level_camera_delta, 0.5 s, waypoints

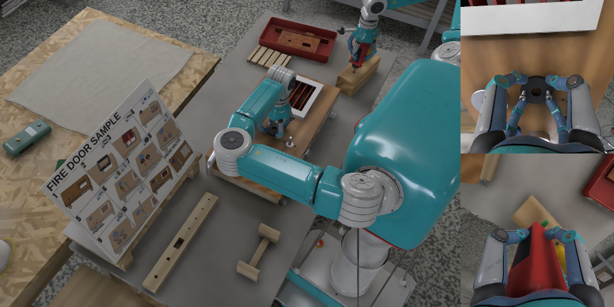R 450 1075 1236, 0 100 -1, 65 1 76, 35, tips 0 -26 122, 23 0 122, 0 22 122, -25 0 122. L 135 1103 920, 0 100 0, 97 0 23, 45, tips 0 27 122, 28 0 122, 0 -32 122, -31 0 122. Base. Camera 1229, -1 80 60, 100 1 0

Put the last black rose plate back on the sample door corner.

R500499500500500500485t500532480i457501466m500459468r543501467 L502466501500500500485t500484493i477500490m500525491r519500493 B500500500
